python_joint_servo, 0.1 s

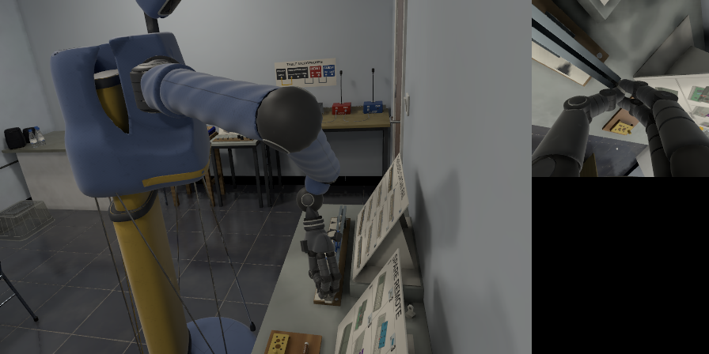R joints 90 60 -130 126 -80 -35 -129, 474 -508 77, 3 -42 -91, 33 -85 40, 0, tips 0 -4 174, 15 7 177, -15 4 175. Torso joints 835. Base. Camera 287 -1400 798, 6 93 -37, 99 -10 -10
arm.servo_j([1.570, 1.043, -2.271, 2.194, -1.403, -0.603, -2.248])
arm.gripper.move(0.000)
arm.move_thumb(0.000, -0.004, 0.174)
arm.move_index(0.015, 0.007, 0.177)
arm.move_middle(-0.015, 0.004, 0.175)
torso.move(0.835)
base.move(0.000, 0.000, 0.000)

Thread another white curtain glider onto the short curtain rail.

arm.servo_j([1.574, 1.097, -2.256, 2.204, -1.350, -0.611, -2.308])
arm.move_thumb(0.000, 0.018, 0.161)
arm.move_index(0.015, -0.011, 0.168)
arm.move_middle(-0.015, -0.010, 0.168)
base.move(0.000, 0.000, -0.001)
